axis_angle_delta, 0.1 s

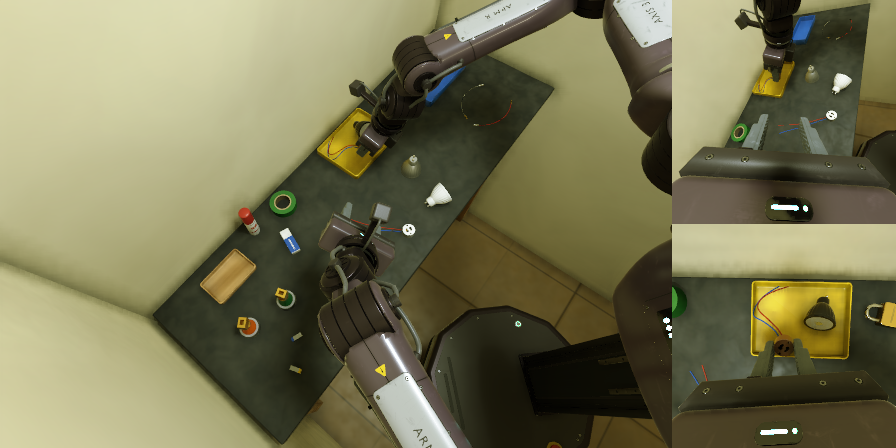R 407 -548 860, 28 -22 -93, -62 -78 0, 27. L 451 -305 989, -16 -77 -62, -82 45 -35, 44. Camera 494 -12 1613, 0 -41 -91, -99 10 -5

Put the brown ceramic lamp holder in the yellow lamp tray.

right position: 0.5 -0.2 -2.1; rotation: -0.02 -0.92 0.40 0.2; gripper: 1.7
left position: 0.0 0.0 0.0
